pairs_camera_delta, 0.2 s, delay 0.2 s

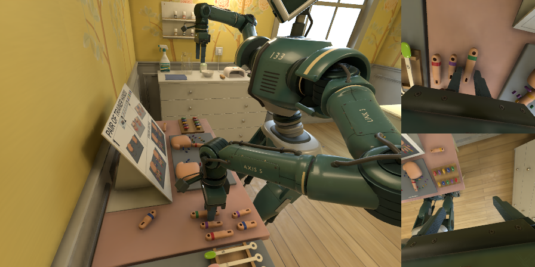R -2 -393 987, -5 86 50, -22 -50 84, 110. L 25 225 551, -4 86 50, -18 -50 85, 28. Base. Camera 488, 4 -86 -50

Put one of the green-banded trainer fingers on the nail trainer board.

L: position x=+0 y=+0 z=+0 grip=-26
